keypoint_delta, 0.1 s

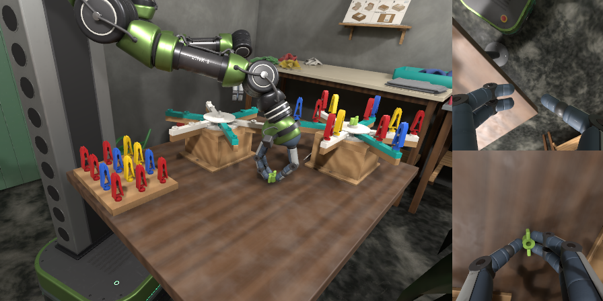R 136 343 611, -4 100 2, -89 -4 46, 11, tips 0 -15 145, 12 13 146, -12 13 147. L 57 298 1131, 0 100 0, -1 0 100, 37, tips 0 28 130, 12 -27 131, -12 -26 131. Base. Camera 354, 2 42 91, 100 -5 0

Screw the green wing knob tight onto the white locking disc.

R500498501490499505510500494t500507498i500494498m500492497 L500500500500500505500500496t500500500i500500500m500500500 B500500500
